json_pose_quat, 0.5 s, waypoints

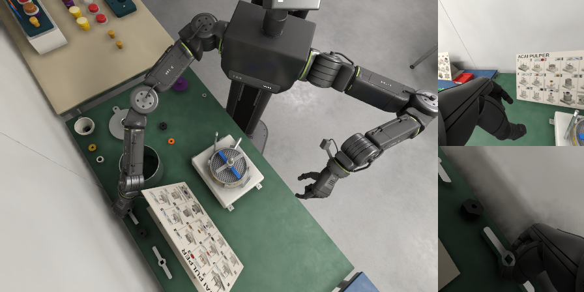R 688 -317 775, 0 0 -100, 95 -32 0, 13, tips 12 20 104, 12 56 105, 5 37 58, -8 34 52, -17 33 47. L 460 239 1103, 3 -45 -89, -100 -6 0, 26, tips 13 -13 105, 13 -66 105, 5 -37 62, -8 -34 55, -18 -33 50. Base. Camera 706 -1 1844, -36 -5 -93, -32 95 7
{"right": {"position": [0.688, -0.317, 0.775], "rotation": [0.001, -0.811, -0.585, 0.000], "gripper": 0.013, "thumb": [0.012, 0.020, 0.104], "index": [0.012, 0.056, 0.105], "middle": [0.005, 0.037, 0.058], "ring": [-0.008, 0.034, 0.052], "little": [-0.017, 0.033, 0.047]}, "left": {"position": [0.460, 0.239, 1.103], "rotation": [0.160, 0.707, -0.667, 0.170], "gripper": 0.026, "thumb": [0.013, -0.013, 0.105], "index": [0.013, -0.066, 0.105], "middle": [0.005, -0.037, 0.062], "ring": [-0.008, -0.034, 0.055], "little": [-0.018, -0.033, 0.050]}, "base": [0.000, 0.000, 0.000]}

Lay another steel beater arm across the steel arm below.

{"right": {"position": [0.660, -0.357, 0.831], "rotation": [-0.001, -0.811, -0.585, -0.001], "gripper": 0.000, "thumb": [0.014, 0.037, 0.099], "index": [0.015, 0.040, 0.099], "middle": [0.005, 0.037, 0.054], "ring": [-0.008, 0.034, 0.049], "little": [-0.017, 0.033, 0.044]}, "left": {"position": [0.459, 0.239, 1.103], "rotation": [0.160, 0.708, -0.667, 0.171], "thumb": [0.012, -0.013, 0.105], "middle": [0.006, -0.037, 0.062], "ring": [-0.009, -0.034, 0.054]}}
